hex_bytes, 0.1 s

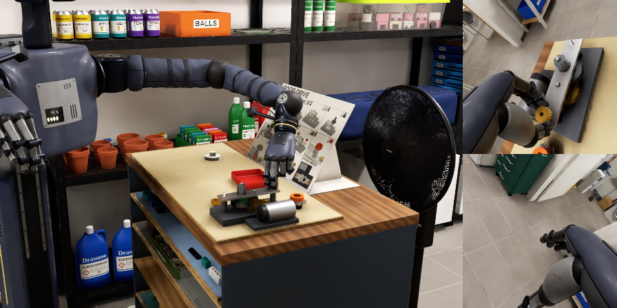R -374 284 910, 0 100 0, 82 0 -58, 96, tips 15 -12 123, 21 106 124, 4 106 125, -13 107 122, -28 104 102. L 114 495 1373, 1 100 2, 31 -2 95, 18, tips 14 -29 124, 24 -63 125, 6 -62 125, -10 -41 57, -21 -41 52. Base. Camera 590, 0 29 96, 100 0 0

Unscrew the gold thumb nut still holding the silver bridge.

80080080080080080000080080080080080080080080080080080080080080080080A7F97F37EF802635F74800800800800800800800800800800800800800800800800800800
